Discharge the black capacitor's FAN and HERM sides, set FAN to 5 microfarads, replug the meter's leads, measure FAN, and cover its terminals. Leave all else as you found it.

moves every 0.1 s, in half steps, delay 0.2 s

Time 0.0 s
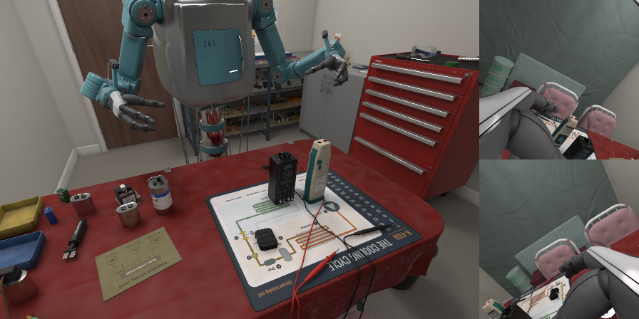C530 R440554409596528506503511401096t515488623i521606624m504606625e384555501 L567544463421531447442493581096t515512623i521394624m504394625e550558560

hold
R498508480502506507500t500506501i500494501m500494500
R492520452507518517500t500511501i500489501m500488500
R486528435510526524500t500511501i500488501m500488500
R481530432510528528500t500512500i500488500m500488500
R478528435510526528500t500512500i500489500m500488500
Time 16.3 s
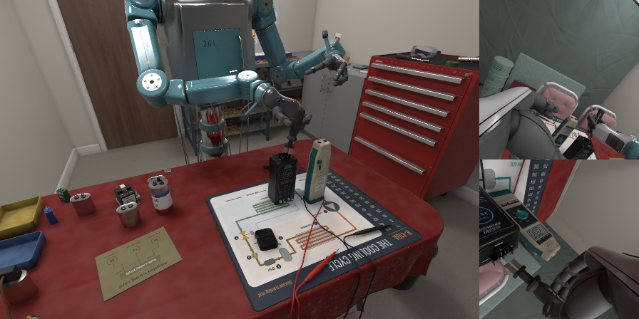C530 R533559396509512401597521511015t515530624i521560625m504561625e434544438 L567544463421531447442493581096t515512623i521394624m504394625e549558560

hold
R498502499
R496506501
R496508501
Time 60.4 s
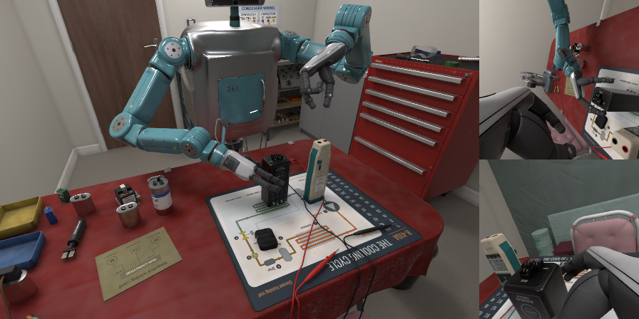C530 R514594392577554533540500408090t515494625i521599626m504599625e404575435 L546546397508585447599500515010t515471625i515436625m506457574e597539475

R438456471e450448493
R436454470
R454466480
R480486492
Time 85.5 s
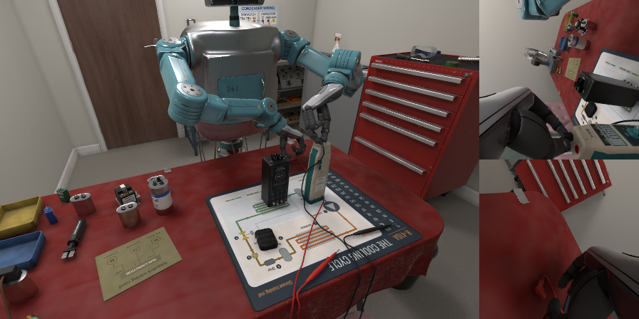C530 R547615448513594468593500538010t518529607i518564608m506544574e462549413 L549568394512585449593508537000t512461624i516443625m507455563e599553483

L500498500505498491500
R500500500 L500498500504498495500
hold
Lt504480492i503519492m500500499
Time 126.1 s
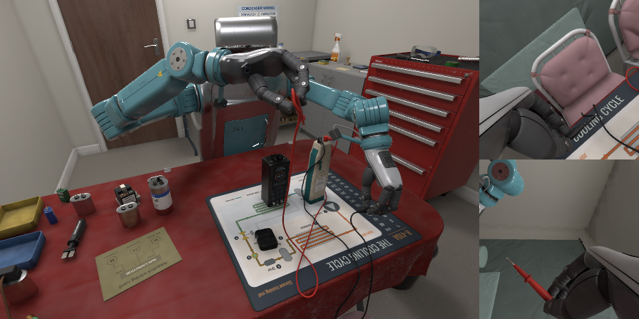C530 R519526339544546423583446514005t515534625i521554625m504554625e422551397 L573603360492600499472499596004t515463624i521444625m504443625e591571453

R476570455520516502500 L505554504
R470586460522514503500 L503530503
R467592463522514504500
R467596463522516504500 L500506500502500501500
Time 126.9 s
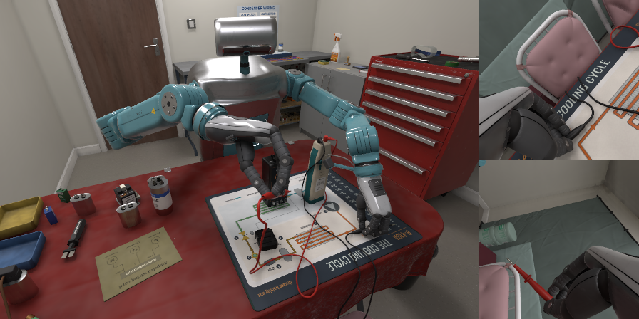C530 R508557322525570434585451480005t515534625i521554625m504554625e420559397 L575617361500600503477497597004t515463624i521444625m504443625e591576453

R483594474522514504500e507518498
R494588486524516505500
R507580496525516506500
R523576507527518506500 Lt502490497i500508497
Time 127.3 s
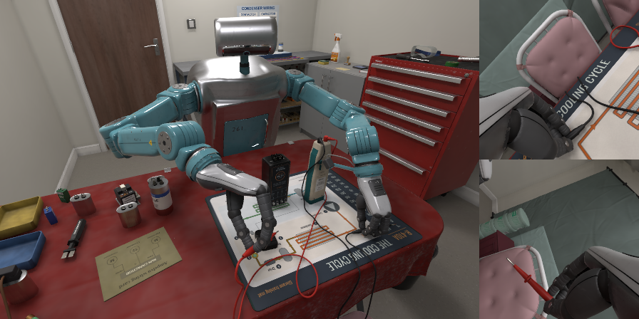C530 R502578316517581444583458464005t515534625i521554625m504554625e421565396 L575617361500600503477497597004t515463624i521444625m504443625e591576453

R533572516532520505500
R543566523532522505500
R550562530531520507500
R553556533531520507500
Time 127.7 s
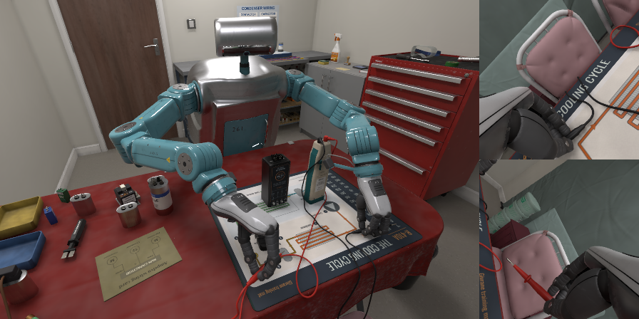C530 R505595318507592461578470445005t515534625i521554625m504554625e428568395 L575617361500600503477497597004t515463624i521444625m504443625e591576453

R555550531530520505500e568498496
R569546540525516506500
R583540550520512504500
R588532554516510503500
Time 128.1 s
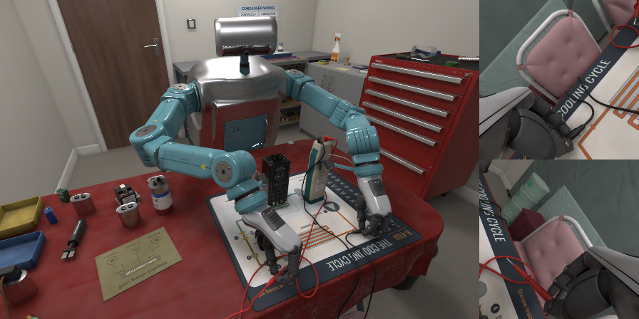C530 R518609326498599485568490428005t515534625i521554625m504554625e446569393 L575617361500600503477497597004t515463624i522445625m504443625e591576453

R581522550512510502500
R551520530508506502500
R519524512 Lt503489497m500503499
R504518501t501509497m500497499
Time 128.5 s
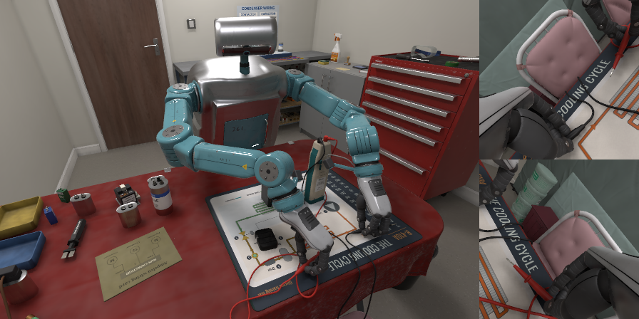C530 R534615336496600496563499423005t515534625i521554625m504554625e458570394 L575617361500600503477497597004t515463624i522445625m504443625e591576453

hold
Rt502511497i500495498
hold
Rt502512497i500495498 Lt502492497i499506498m500503499
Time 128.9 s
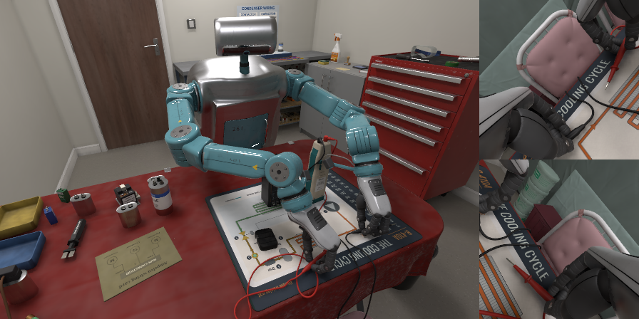C530 R537617338495600497563500422005t514534625i521554625m504554625e461571395 L575617362500600503477497597004t516463625i522444625m504443625e591576453

Rt501503499i500504500m500505500 Lt501497499i500502499m500501499
Rt501486501i501518502m500522502 L500504500t500501500i500499500m500499500
Rt501474500i501529501m500526501 Lt500501500i500499500m500498500
Rt502471500i499524500m500530500 Lt500502500i500498500m500498500
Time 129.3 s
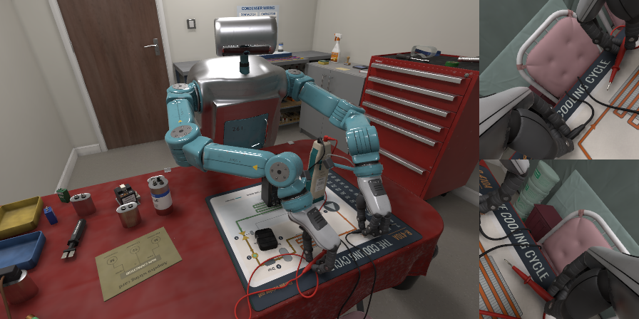C530 R537617338495600497563500422007t514534625i521556625m504556625e461571395 L575617362500600503477497597005t515464624i521444625m504443625e591576453

R498508499t502468499i499519498m500527499 Lt500502500i500497500m500497500
Rt502474498i499513499m500511499 Lt500506500i500493500m500494500
Rt502478497i500507499m500502499 Lt500512499i500485500m500489500
Rt502483497i500501500m500498500 Lt500519499i500479500m500485500
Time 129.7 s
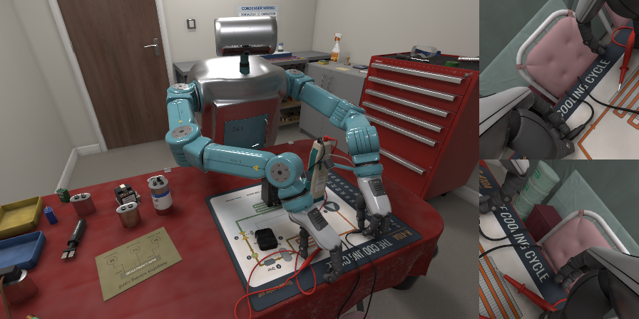C530 R537617337495600497563500422060t515512624i521585625m504589625e461571395 L575617362500600503477497597010t515466625i521443625m504440625e591576453

Rt502489498 Lt500521499i499473499m500486500
Rt501496500 Lt500516500i499471498m500485501
Rt500501501i500497501 Lt500508500i499477497m500483500
Rt500504501 Li500491499m500484500
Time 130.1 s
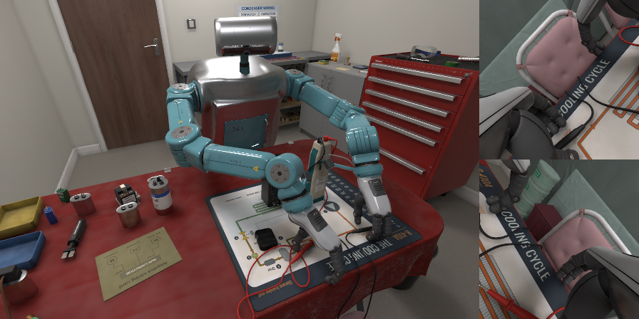C530 R537618338495600497563501422079t516495622i521589625m504588625e461572395 L575617362500600503477497597043t515483624i521424624m504426625e591576453

Rt500506500i500496500 Li500506502m500487500
Rt500507501 Li501511503m500492500
Rt499509501i500495500m500499501 Lt500500501i501510503
Rt499509500 Li500505501m500498501
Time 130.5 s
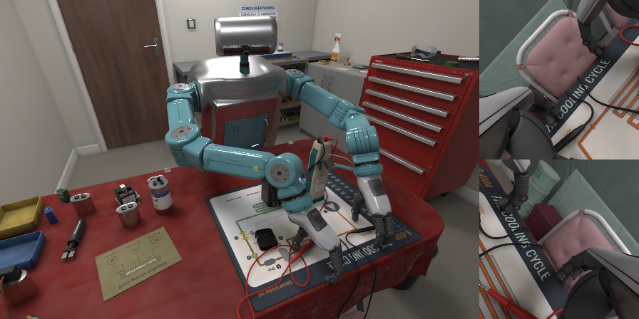C530 R537617338495600497563501422078t516496623i521590626m504588625e461571395 L575617362500600503477497597068t515491624i521406623m504411624e591576453

Rt499509500i500494500 Li500505500m500502501
Rt499508500i500493500 Li500505500m500508501
Rt499507500m500498500 Li500504500m500509501
Rt499507500i500492500 Li500501500m500510500
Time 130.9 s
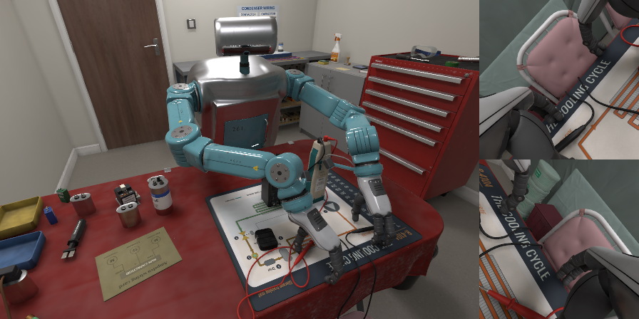C530 R537617338495600497563501422072t516502623i521590625m504588626e461571395 L575617361500600503477497597065t515491625i521415625m504407625e591576453

Rt499508500m500498499 Li500499500m500509500
R498502499t499508500i500491500 L499502502
R498486499t499508500 L501486502i500498500m500505500
R495468503496496499500t499509500 L509466505m500502500
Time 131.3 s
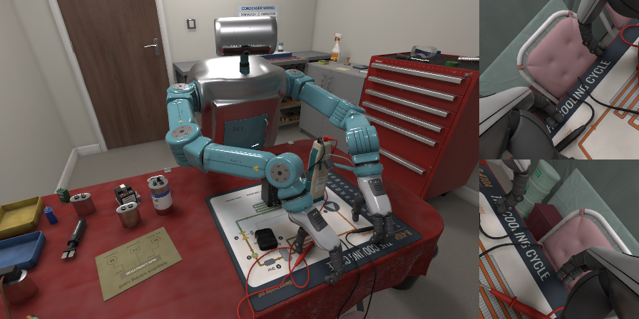C530 R537617338495600498562501422070t516504624i521590625m504588625e461571395 L575617361500600503477497597059t515491625i521417625m504417625e591576453

R487462509492486500500t499503500i500499500e467482490 L533448514m500498500
R481468515487474502500t500497500i500504500m500501500e453486490 L559442526m500496500e545470524
R477476520484468506500t500495500i500505500e446492492 L576444533
R475478522484468506500i500504500 L580444539
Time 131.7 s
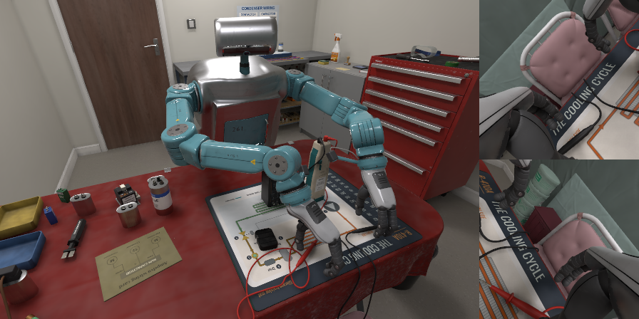C530 R535612339495600495566499425058t515511624i521582625m504586625e458569394 L578611363500600503477497597059t515491625i521416625m504419625e593574454

R473480521484468506500 L574448545500502500500
R473482521484468506500 L565454549499504496500
R472484523484468506500t501499501 L545466543493512488500
R472488525484468506500 L528478533489522480500
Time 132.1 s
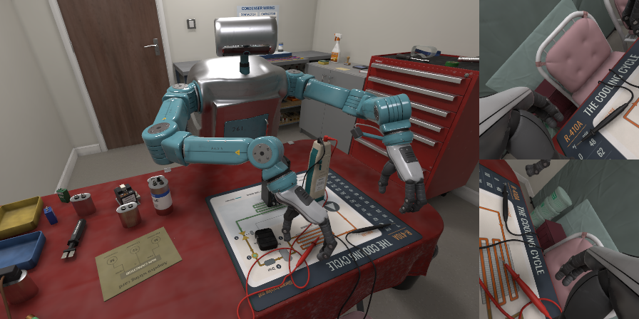C530 R529607343494597479584493446065t514507624i521587625m504587625e443568393 L596598372500600503478497597060t515491625i521415625m504416625e607568464

R472492525486466506500 L518484530488526478500
R472496523486466506500 L517484532488526478500
R472498523484468506500 L519484535488526478500
R472502525484468506500 L516486536488526478500
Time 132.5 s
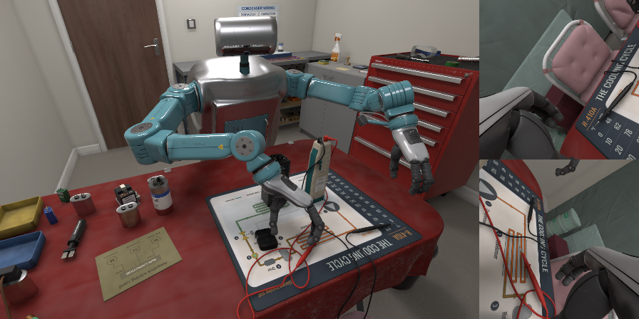C530 R523604348497594466595492469066t515506625i521587625m504587625e433568394 L603592380514599493494508600060t515491625i521415625m504416625e616569475

R470506524484468506500 L516486538488526478500
R470508524484468506500e455496511 L515486540488526478500
R470510524484468506500 L515486540488526478500
R470512524484468506500 L515488540488524478500
